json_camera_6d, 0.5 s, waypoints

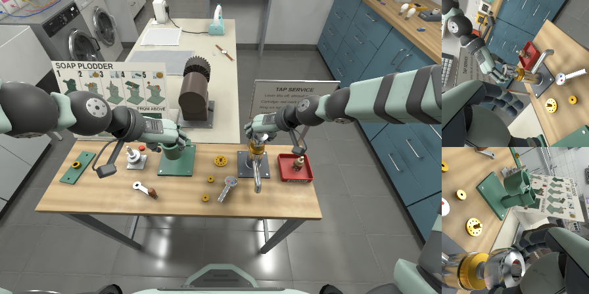R 124 -33 617, 7 35 93, -96 -24 16, 48, tips 13 9 104, 20 70 105, 5 70 105, -9 36 47. L -128 1 480, -7 35 94, -97 19 -14, 40, tips 13 -13 105, 20 -65 105, 5 -66 105, -8 -33 55. Base. Head 0 53. Camera 645, 0 -60 -80
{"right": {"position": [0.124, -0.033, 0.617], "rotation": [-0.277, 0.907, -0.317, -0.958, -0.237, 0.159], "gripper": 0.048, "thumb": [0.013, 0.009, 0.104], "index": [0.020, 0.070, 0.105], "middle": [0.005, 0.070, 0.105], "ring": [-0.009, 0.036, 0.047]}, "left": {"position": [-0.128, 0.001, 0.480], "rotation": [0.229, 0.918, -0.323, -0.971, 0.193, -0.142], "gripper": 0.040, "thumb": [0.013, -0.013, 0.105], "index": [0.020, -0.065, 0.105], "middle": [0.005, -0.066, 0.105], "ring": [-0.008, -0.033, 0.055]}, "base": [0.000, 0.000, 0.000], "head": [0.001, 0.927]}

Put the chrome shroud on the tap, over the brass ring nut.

{"right": {"position": [0.125, -0.018, 0.637], "rotation": [-0.277, 0.908, -0.314, -0.958, -0.238, 0.157], "gripper": 0.034, "thumb": [0.014, 0.031, 0.101], "index": [0.019, 0.059, 0.104], "middle": [0.005, 0.058, 0.102], "ring": [-0.009, 0.035, 0.048]}, "left": {"position": [-0.127, 0.001, 0.480], "rotation": [0.229, 0.918, -0.323, -0.971, 0.192, -0.143], "gripper": 0.041, "thumb": [0.012, -0.012, 0.105], "index": [0.020, -0.065, 0.105], "middle": [0.005, -0.066, 0.105], "ring": [-0.008, -0.034, 0.055]}, "base": [0.000, 0.000, 0.000], "head": [0.001, 0.927]}
